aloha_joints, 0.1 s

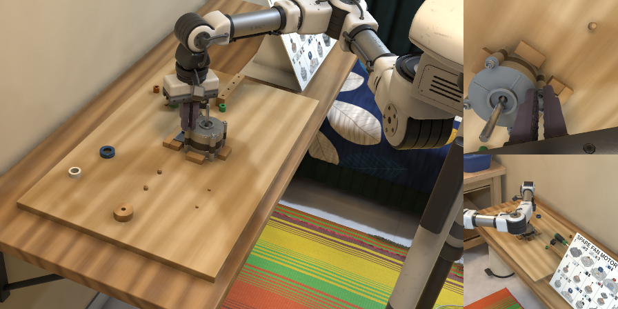R joints 42 96 -88 110 -84 90 95, 695 106 97, 0 0 -100, 46 89 0, 8. Torso joints 621. Base. Camera -33 1008 898, 44 -66 -60, -79 -61 9
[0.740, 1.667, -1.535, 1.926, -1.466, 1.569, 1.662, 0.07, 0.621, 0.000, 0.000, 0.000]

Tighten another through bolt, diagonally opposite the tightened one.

[0.740, 1.667, -1.535, 1.926, -1.466, 1.569, 1.662, 0.18, 0.621, 0.000, 0.000, 0.000]
